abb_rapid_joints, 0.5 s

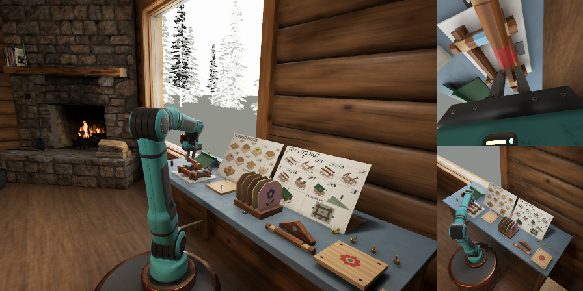R joints -38 -19 122 13 63 -47, 390 311 123, 6 31 -95, -99 17 -1, 23. Base. Camera -448 -938 540, 63 74 -21, 76 -64 3
MoveAbsJ [-37.5,-18.7,121.9,13.4,63.5,-47.5], vmax, fine, tool0;
g_MoveTo 22.9;
Set_base [0.0,0.0,0.0];

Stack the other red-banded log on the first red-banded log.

MoveAbsJ [-43.2,-13.5,121.4,14.5,58.9,-48.7], vmax, fine, tool0;
g_MoveTo 0.4;
